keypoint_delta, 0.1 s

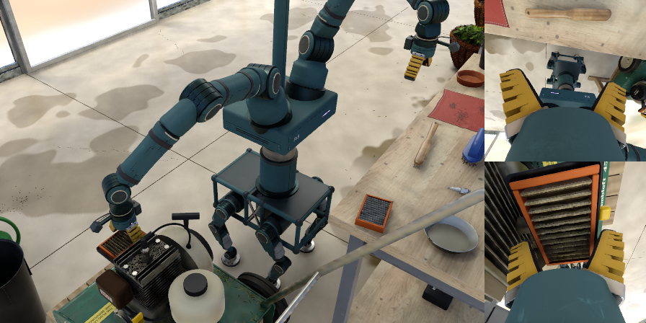R -356 1004 910, 0 100 0, -78 0 62, 79. L 553 651 1281, 0 100 0, -63 0 -78, 87. Camera 1819, -1 62 79, 100 1 0

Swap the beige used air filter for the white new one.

R500500500469500525532500475 L500500500497500496503500503
